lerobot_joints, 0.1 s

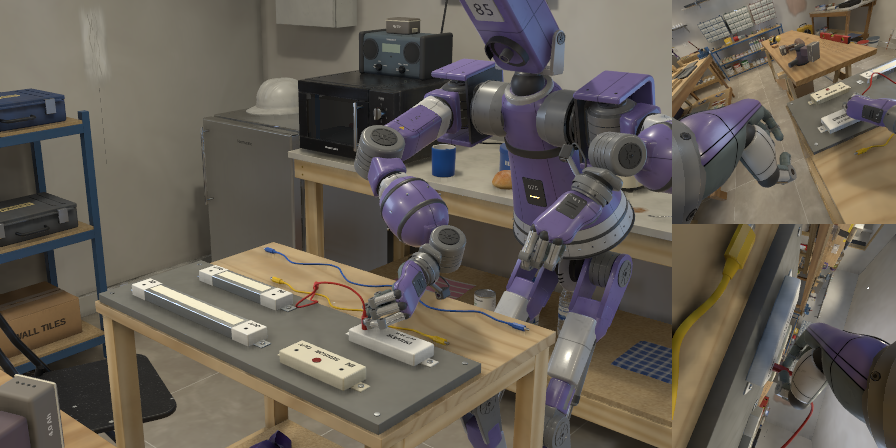R joints 108 0 -115 76 7 -71 36, 655 57 60, 73 -57 -37, 61 79 -1, 0, tips 18 37 107, 18 58 109, 7 45 63, -10 43 56. L joints 101 81 -66 110 83 -58 38, 515 319 188, 2 -29 -96, -100 -4 -1, 12, tips 17 -28 106, 18 -66 108, 6 -43 74, -10 -40 66. Torso joints 417. Base. Camera 1646 1044 689, -65 -69 -31, -72 69 -1
{"right_j1.pos": 108.0, "right_j2.pos": -0.2, "right_j3.pos": -115.1, "right_j4.pos": 75.7, "right_j5.pos": 7.4, "right_j6.pos": -71.5, "right_j7.pos": 35.7, "right_grip.pos": 0, "right_thumb_x.pos": 18.1, "right_thumb_y.pos": 37.4, "right_thumb_z.pos": 106.7, "right_index_x.pos": 18.2, "right_index_y.pos": 57.6, "right_index_z.pos": 109.2, "right_middle_x.pos": 6.7, "right_middle_y.pos": 44.7, "right_middle_z.pos": 63.0, "right_ring_x.pos": -9.8, "right_ring_y.pos": 42.8, "right_ring_z.pos": 55.5, "left_j1.pos": 101.0, "left_j2.pos": 81.2, "left_j3.pos": -66.2, "left_j4.pos": 110.5, "left_j5.pos": 82.7, "left_j6.pos": -58.3, "left_j7.pos": 38.1, "left_grip.pos": 12, "left_thumb_x.pos": 17.3, "left_thumb_y.pos": -28.1, "left_thumb_z.pos": 106.1, "left_index_x.pos": 17.6, "left_index_y.pos": -66.1, "left_index_z.pos": 107.6, "left_middle_x.pos": 6.2, "left_middle_y.pos": -43.4, "left_middle_z.pos": 74.2, "left_ring_x.pos": -9.7, "left_ring_y.pos": -40.4, "left_ring_z.pos": 66.1, "t1.pos": 417.1, "forward.pos": 0.0, "left.pos": 0.0, "turn_left.pos": 0.0}

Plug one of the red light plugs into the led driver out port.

{"right_j1.pos": 107.9, "right_j2.pos": -0.2, "right_j3.pos": -114.9, "right_j4.pos": 75.9, "right_j5.pos": 7.4, "right_j6.pos": -71.6, "right_j7.pos": 35.7, "right_grip.pos": 0, "right_thumb_x.pos": 18.1, "right_thumb_y.pos": 36.9, "right_thumb_z.pos": 106.3, "right_index_x.pos": 18.2, "right_index_y.pos": 60.6, "right_index_z.pos": 109.2, "right_middle_x.pos": 6.7, "right_middle_y.pos": 44.7, "right_middle_z.pos": 63.0, "right_ring_x.pos": -9.8, "right_ring_y.pos": 42.3, "right_ring_z.pos": 56.3, "left_j1.pos": 100.9, "left_j2.pos": 81.2, "left_j3.pos": -66.3, "left_j4.pos": 110.4, "left_j5.pos": 82.6, "left_j6.pos": -58.3, "left_j7.pos": 38.1, "left_grip.pos": 12, "left_thumb_x.pos": 17.2, "left_thumb_y.pos": -27.7, "left_thumb_z.pos": 105.9, "left_index_x.pos": 17.1, "left_index_y.pos": -65.6, "left_index_z.pos": 107.1, "left_middle_x.pos": 6.2, "left_middle_y.pos": -43.3, "left_middle_z.pos": 74.2, "left_ring_x.pos": -9.7, "left_ring_y.pos": -39.7, "left_ring_z.pos": 65.9, "t1.pos": 417.3, "forward.pos": -0.1, "left.pos": -0.1, "turn_left.pos": 0.0}
